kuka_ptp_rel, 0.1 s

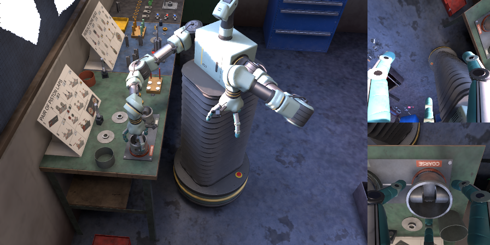R joints 73 3 -77 66 108 -115 78, 559 19 81, -1 0 -100, 94 35 -1, 104, tips 0 -60 146, 51 30 147, -52 30 147. L joints 136 73 -98 123 -117 147 -48, 305 369 385, 0 0 -100, 72 -70 0, 142, tips 0 82 147, 71 -41 147, -71 -41 147. Torso joints 389. Base. Camera 1019 1019 1390, -41 -54 -73, -81 58 2

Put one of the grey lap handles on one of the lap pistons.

R: GRIP(108.9)
